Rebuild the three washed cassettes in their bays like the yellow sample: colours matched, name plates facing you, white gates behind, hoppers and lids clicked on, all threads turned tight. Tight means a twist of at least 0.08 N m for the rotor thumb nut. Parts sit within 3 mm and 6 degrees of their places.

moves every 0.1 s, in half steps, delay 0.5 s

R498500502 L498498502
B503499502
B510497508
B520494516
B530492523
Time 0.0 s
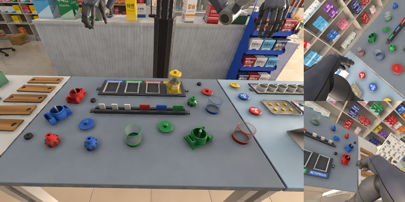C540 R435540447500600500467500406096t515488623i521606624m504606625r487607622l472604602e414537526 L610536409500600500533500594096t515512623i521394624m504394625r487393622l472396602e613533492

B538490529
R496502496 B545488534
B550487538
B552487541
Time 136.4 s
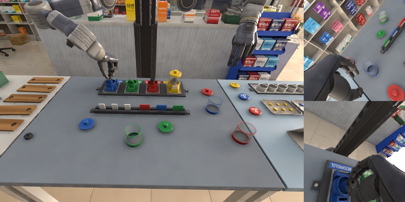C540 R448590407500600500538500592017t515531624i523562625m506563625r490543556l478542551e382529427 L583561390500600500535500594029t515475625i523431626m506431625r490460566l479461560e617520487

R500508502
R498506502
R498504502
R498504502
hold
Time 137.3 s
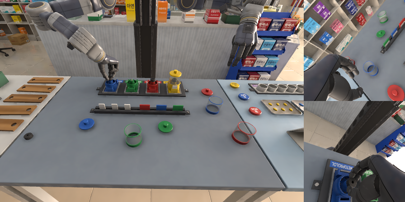C540 R447592407500600500539500592016t515531624i523562625m506563625r490543556l478542551e382530427 L584561390500600500535500594029t515475625i523431626m506431625r490460566l479461560e617520487

R498504502500602500500t501501500m500499500e450518592
R498504502500606500500t501501500i499500500m499500500r500498510l501497508
R496504502500606500500t501508498i499497499m500497499r500498509l501497507e460502602
R498502502498604500500t502513497i499494498m500494498r500499504l500499503
R498500502498600500500t502515496i499492498m500492498r500500497l500500498
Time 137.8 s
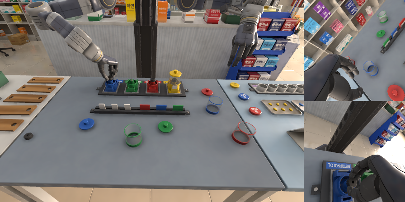C540 R448592407500600500566500575018t515530624i524563625m507563625r490543556l478542551e375532437 L584561390499600500535500594029t515475625i523431626m506431625r490460566l479461560e617520487

R498500504500592500500r500500497
R500500504500584500500t501513496m499493497r500500497l501501498e498520554
R500502504500582500500t501510497i499495498m500495497r500500497l501501498e510558552
R500502504500584500500t501508498i499496499m500496498l501501498
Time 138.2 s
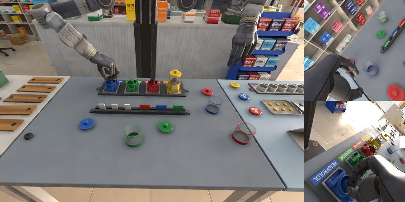C540 R447593407499600501600500505018t515530624i523563625m506564625r490541564l479539558e366533458 L583561390500600500535500594029t515475625i523431626m506431625r490460566l479461560e617520487

R500500502500586500500r500501497l500501498
R500500500500592500500t501510497i499495498m500495498
R500500500500600502500t501511497i499494498m500494498l500501498
R498500500500594502500r500501499l500501499 L500500502
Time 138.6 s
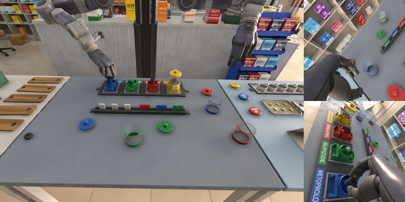C540 R447593407500600500581501441017t515531624i524563625m506563625r490541560l479540555e366537471 L584561390500600500535500594029t515475625i523431626m506431625r490460566l479461560e617520487

R498500500500578502500
R498498502500550502500t501505499i500498499m500498499
R498498504t500499500i500501500m500501500r500499500l500499501
R498498504502504502500t500498500i500502500m500502500
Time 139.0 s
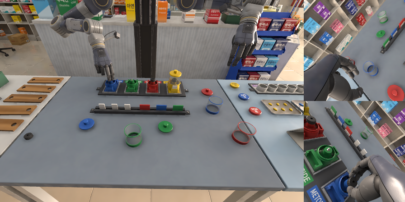C540 R448593408501600500525500403018t514531624i524563625m506564625r490541557l479541552e378561473 L583561390500600500535500594029t515475625i523431626m506431625r490460566l479461560e617520487

Rt500497500i500503500m500503500
R498498502500476500500t500496500i500504500m500504500
R498498502500444500500m500503500
R498500504500418500500t501497500i500503500r500499502l501499503
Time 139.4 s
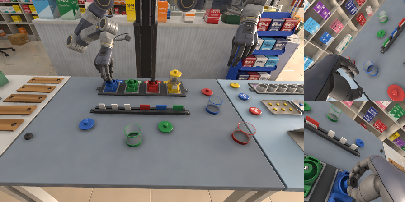C540 R448592407501600499477500403018t514530624i524563625m506564625r490542556l478542551e390573467 L584561390500600500535500594029t515475625i523431626m506431625r490460566l479461560e617520487

R498502504502402500500m500501500r500499506l500499503
R496500504502400500500r500500505l500499503
R498498502500406498500r500500503
R498498500500412496500r500500502l500500502e462396474
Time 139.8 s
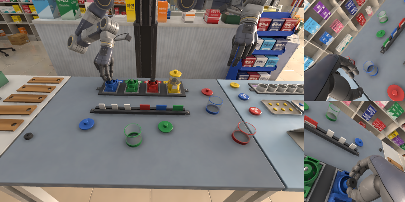C540 R448592407500600500490500401026t514526624i524567625m507568625r490541557l478541552e383568470 L584561390499600500535500594029t515475625i523431626m506431625r490460566l479461560e617520487

R498498498500416496500r500500502
R498498498498418498500
R498498500498412498500r500500502l501500502
R500498500500400498500r500500502
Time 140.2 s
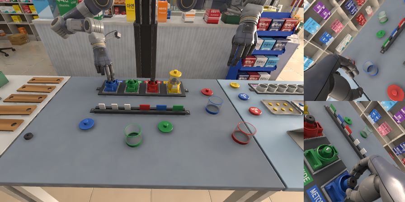C540 R447592408498600501557502418030t515524624i524569625m507569625r490540562l478540555e367542472 L583561390500600500535500594029t515475625i523431626m506431625r490460566l479461560e617520487

R502498500500394498500
R502498500500394498500l500500501
R502500502500394500500e544492396
R500500502500394500500t500501500i500499500m500499500l500499501
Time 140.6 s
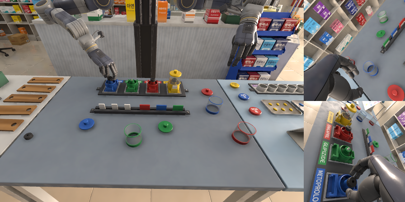C540 R447592407499600500595501469030t515524624i524569625m507570625r490540564l478540557e365532462 L583561390500600500535500594029t515475625i523431626m506431625r490460566l479461560e617520487

R500498500500406500500t500503500e550482414
R500498500500424500500t500500501i500500501
R498500502500452502500t500504500i500496500m500495500
R498502502t500505500i500495500
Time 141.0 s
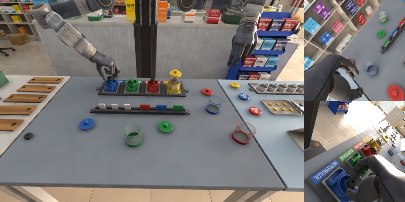C540 R447592407500600500588500547030t515524624i524569625m507570625r490540566l479540559e373533441 L583561390500600500535500594029t515475625i523431626m506431625r490460566l479461560e617520487

Ri500495500m500495500
Rt501506498i499497499m500499499
Rt501512496i499495498m499496498r500500497l501500498
Rt502518494i499492497m499493496
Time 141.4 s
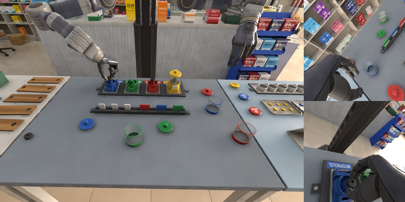C540 R448592407500600501541499591028t515525625i524569626m507569625r490540566l479539560e382530427 L584561390500600500535500594029t515475625i523431626m506431625r490460566l479461560e617520488

Rt501515496i499493498m500493498l501500497
R500500504500522498500t501512497m500494498r500500497l501500497
R498502504498554498500t501511497e466510546
R498502504498582500500r499500497l500500497
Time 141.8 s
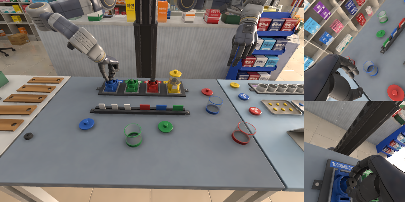C540 R447592407499600500538500592020t515530624i524564625m506565625r490540566l479539560e383530427 L584561390500600500535500594029t515475625i523431626m506431625r490460566l479461560e617520488

R498502502500598500500t502512497r499500497e450514586
R498502502500604500500t503515495i499493498m500493497l500500498
R498504502500606500500t503517495i499492498m500492497r500501498l500501498e458506602
R498502502500602500500t503518494i499491497r500501498
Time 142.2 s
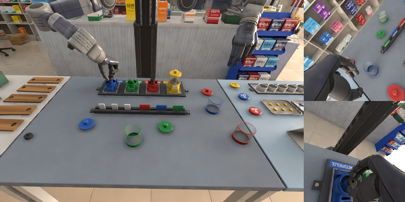C540 R448592407500600500550500587018t514532624i524564625m506564625r491540562l480539556e379532432 L584561390499600500535500594029t515475625i523431626m506431625r490460566l479461560e617520488

R498502502500598500500e474488584
R498504502500594500500r500501499l500501499e484492570
R500504504500588500500e500538570
R500504504498586500500e514568566
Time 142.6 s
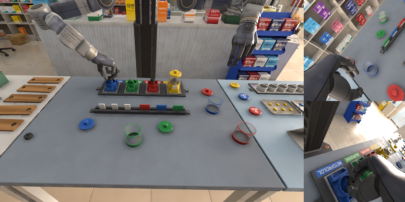C540 R447593407499600500595500530017t514532624i524564625m506564624r490540559l479539553e369534452 L583561390500600500535500594029t515475625i523431626m506431625r490460566l479461560e617520487

R500504504500586502500r500501499l500501499e528584548
R500504502500588502500
R500504500500594502500
R498502500500602502500
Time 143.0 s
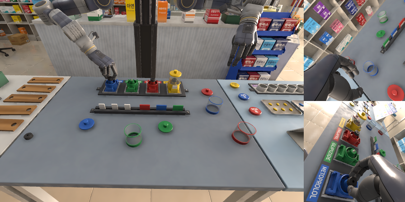C540 R447593407500600501591501458017t514532623i524563625m506564624r490541557l478540552e365536469 L584561390500600500535500594029t515475625i523431626m506431625r490460566l479461560e617520487

R498502500500596502500
R498502500500580502500t505518494r499501500
R498502502500552502500
R498502502500522502500
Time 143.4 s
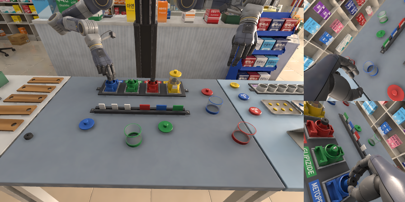C540 R448593408501600500545500411016t513532623i524563624m506564624r490542556l478541551e374556476 L583561390500600500535500594029t515475625i523431626m506431625r490460566l479461560e617520487

hold
hold
Rt504517494i498492498
R498500502t502508498i499496499m500496499
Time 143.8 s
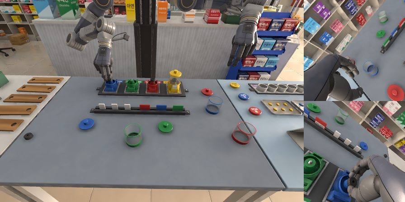C540 R448593407501600500481500402017t514532624i524563624m506564624r490543556l478542551e391574470 L584561390500600500535500594029t515475625i523431626m506431625r490460566l479461560e617520487

R498498502t499500500i501500500m500501500
R498498502t499498500i500501500m500502500
R498496502500494500500t500498500i500503500m500503500
R498498502500468500500t500497500i500503500m500503500
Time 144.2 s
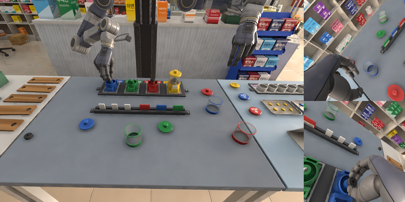C540 R448593407500600500477500403017t515532624i524563624m506564624r489543556l478542551e392575469 L584561390500600500535500594029t515475625i523431626m506431625r490460566l479461560e617520487

R498500502500438500500
R498500502500412500500i500501500m500501500
R498500504502400498500t500498500r500499502l500499501
R498498504500402498500t500497500i499501500m500501500r500500504l501498505
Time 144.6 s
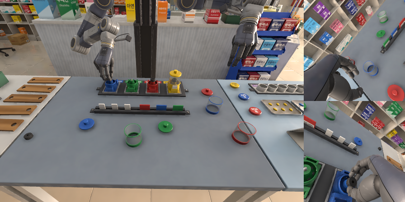C540 R448592407500600500477500403021t514529624i525565625m506566624r489543556l478542551e392575469 L584561390500600500535500594029t515475625i523431626m506431625r490460566l479461560e617520487

R498498502500408498500i499502500r500499504l500499504e446392484
R498498500500412498500r501497504l501498504
R500496498498414496500r501498504l501499504e484440454
R500498498498414498500m500501501r500498504l501500504
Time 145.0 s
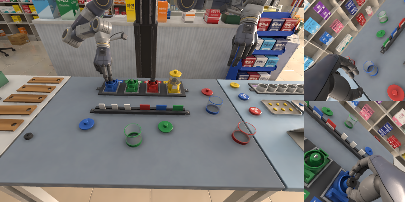C540 R447593408499600501538501408026t514527624i524567625m506568625r490543556l478541551e374556475 L583561390500600500535500594029t515475625i523431626m506431625r490460566l479461560e617520487

R500498500500406498500r500500502
R500498500500396498500r500500502l500500502
R502498500500394498500
R502500502500394500500r500500502e538494396
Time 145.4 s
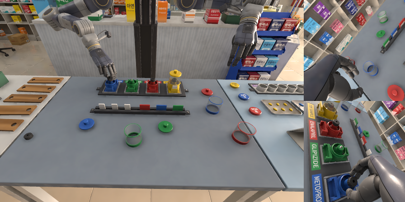C540 R447592408499600501584502445030t514524624i524569625m506569625r490540561l478539556e366536469 L583561390500600500535500594029t515475625i523431626m506431625r490460566l479461560e617520487

R500500502500394500500
R500498502500398500500t501502501i500498501m500498500e550482404
R500498502500412500500t501505499i500499500m500497499r500501499l500500499
R500500502500434500500t500503500i500498500m500496500r500501500l501500500e540484442
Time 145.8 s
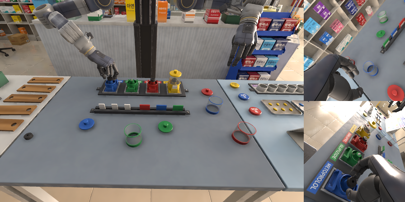C540 R447592407500600500597500526030t514524624i523569625m506570626r490540565l479539560e370536451 L583561390500600500535500594029t515475625i523431626m506431625r490460566l479461560e617520487

R500502502500466500500t500501500m500499500
R498502502t500506499i500496499m500497499r500500499l500500499
Rt500502500i500497500m500497500r499500500l499500500
R498500502500500500500t500502500i500497500m500497500
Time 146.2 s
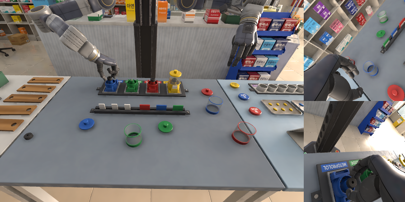C540 R447592407500600500558500581029t515525624i524569625m506569626r490540566l479539560e380533431 L584561390500600500535500594029t515475625i523431626m506431625r490460566l479461560e617520487

Rt500501500i500501500m500499500
Rt501511497i499497499m500497498r500500498l501501498
Rt502518494i499494498m500493497r500500497
Rt502519494i499492498m500492497l501501497
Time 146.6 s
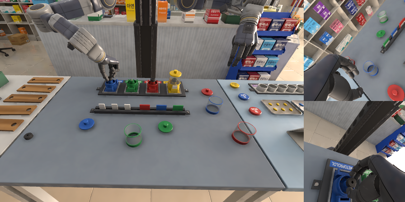C540 R448592407500600500538500592021t515530624i524566625m506566625r490540565l479539559e382532427 L584561390500600500535500594029t515475625i523431626m506431625r490460566l479461560e617520488

R498500502i499491497m499491496r500500497l501500498
Rr500500497l501500498
Rm499490496l500500498
Ri499491498m500491497r500500497l500500498
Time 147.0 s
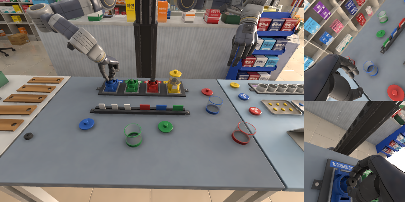C540 R448592407500600501538500592018t515532623i523565625m506564625r490540564l479540558e383532427 L584561390500600500535500594029t515475625i523431626m506431625r490460566l479461560e617520488

R498498502
Rt502518494r500501497l500501498
R498500502498520500500
R498502502498552500500e470512542
R496502504500578500500r500501498l500501498
R496504504500596500500e450514586
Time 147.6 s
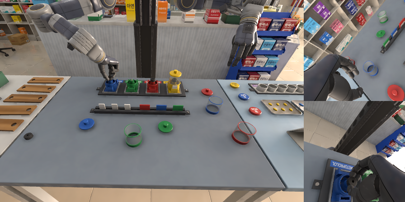C540 R447592407500600501538500592017t515532623i524564625m506563624r490540560l479540554e382532427 L584561390500600500535500594029t515475625i523431626m506431625r490460566l479461560e617520488

R498504504500604500500
R498502504500606500500r500502499e460512602
R498502502500604500500
R498504502498602500500
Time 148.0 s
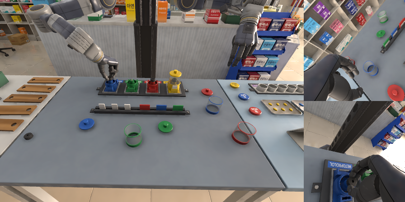C540 R447593407500600500561500579016t515532623i524564625m506564625r490541558l478541553e377534436 L584561390499600500535500594029t515475625i523431626m506431625r490460566l479461560e617520488

R500504502498598500500
R500504502500592500500e500528570
R500504502500590500500e516556560
R500504502500590502500
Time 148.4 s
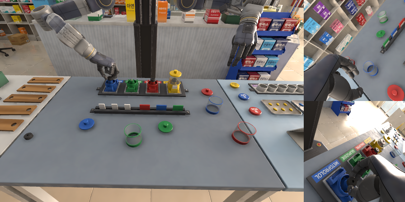C540 R447593407500600501599500512016t515532623i524564625m506564625r490543556l478542551e367536457 L583561390499600500535500594029t515475625i523431626m506431625r490460566l479461560e617520487

R500504502500592502500e546596530
R500504500500598502500
R500502500500602502500
R498502500498594502500
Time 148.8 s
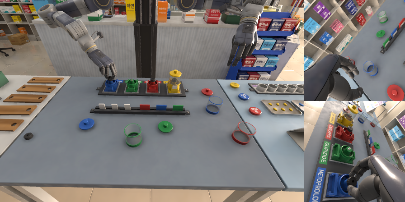C540 R447593407500600501582500442016t515532623i524564625m506563624r490543556l478542551e367542473 L584561390500600500535500594029t515475625i523431626m506431625r490460566l479461560e617520487

R498502500498576502500t502516495i499493498m500493498
R498502502500546502500t501507498i499497499m500497499
R498500502t500499500i500501500m500501500
R498498500t500498500i500502500m500502500
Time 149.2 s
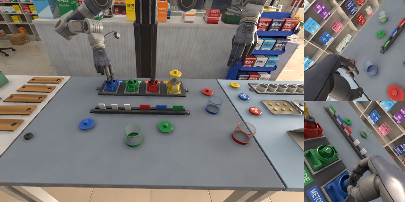C540 R447593407501600501523501403016t515532624i524564625m506563624r490543556l478542551e381565476 L583561390500600500535500594029t515475625i523431626m506431625r490460566l479461560e617520487

R498498502t500498500i500503500m500503500
R498498502500474500500t500497500i500504500m500504500
R498498502500442500500i500502500m500502500
R498500504500416500500m500501500
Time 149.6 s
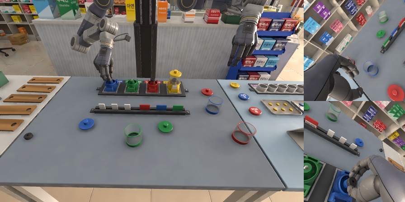C540 R448593407501600499477500403018t514531624i524564625m506564625r490543556l478542551e393575471 L584561390500600500535500594029t515475625i523431626m506431625r490460566l479461560e617520487

R498502504502400500500e410394530
R498500504502398500500t501498500i500501500m500501500r500499502l500499501
R498498502500404498500r500498506l501498505
R498498500498408496500t501498500m500501500r500498504l501499504e458402468
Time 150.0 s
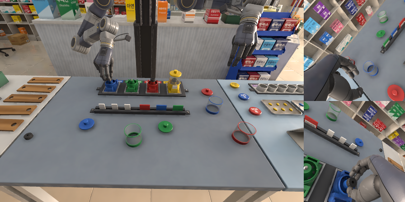C540 R447592407500600500491500400025t514528624i524568625m506567625r490543556l478542551e386570473 L584561390499600500535500594029t515475625i523431626m506431625r490460566l479461560e617520487

R498498498498410496500m500501500e478436456
R500496498500410498500r500500502l500500502
R500496500500404498500
R500498500500398498500i500501501r500500502
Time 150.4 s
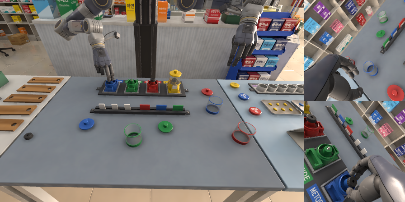C540 R447593408499600501559502420027t515526624i524568625m506568625r490543557l478541551e369545474 L583561390500600500535500594029t515475625i523431626m506431625r490460566l479461560e617520487

R500500502500394498500t500499501r500500502l500500502
R500500502500392500500e536490396
R500498500500394500500r500500502
R500498500500398500500t500501500i500498500r500499503l501499502e548478404
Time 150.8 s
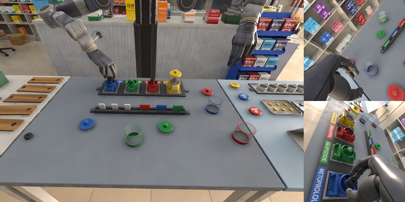C540 R447592407499600501597501476029t515525624i524569625m506569625r490541561l478540556e367536462 L583561390500600500535500594029t515475625i523431626m506431625r490460566l479461560e617520487

R500500502500414500500t500507499i499495499m500498500r500499502l501499501
R500500502500434500500t500506500i500495500m500497501l501499501
R500500502500464500500t500505500i500495500m500496501
R498502502m500495500
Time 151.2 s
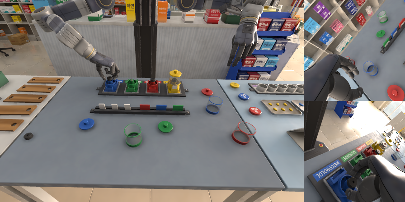C540 R447592407500600500584500554031t515524625i524570626m506569625r490541563l478540558e374535440 L583561390500600500535500594029t515475625i523431626m506431625r490460566l479461560e617520487

Rt500505499i500497499m500497499
Rt501511497i499495498m500495498r500500497l500500498
Rt501510497m500497498l501500497
Rm500496498r500500497
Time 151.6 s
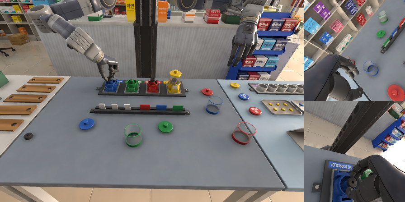C540 R447592407500600501538499592022t515529625i524565626m506567626r490540566l479539559e382533428 L584561390500600500535500594029t515475625i523431626m506431625r490460566l479461560e617520488

R500500502500508500500t500509497r500500497l501501497
R500500502498536500500t501511497i499495499m500495498r500500497e480504526
R500502502498566500500t501512496i499494498m500494498r500500497l500500498
R498502504500588500500m500493498r500500497l500500498e454518576
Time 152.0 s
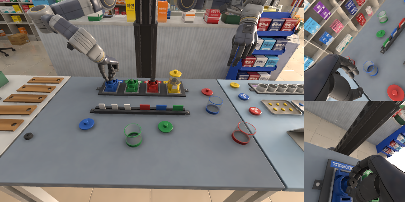C540 R447593407500600501538500592018t515531624i524563625m506565625r490540564l479539558e382533428 L584561390500600500535500594029t515475625i523431626m506431625r490460566l479461560e617520488

R498502502500600500500t501514496i499493498l500500498e452514590
R498502502500606500500t501516495i499493498m499492497r500501498l500501498
R498502502498606500500t502518495i499491498m499490497e464510604
R498502500498606500500t502518494r499501498l500501499
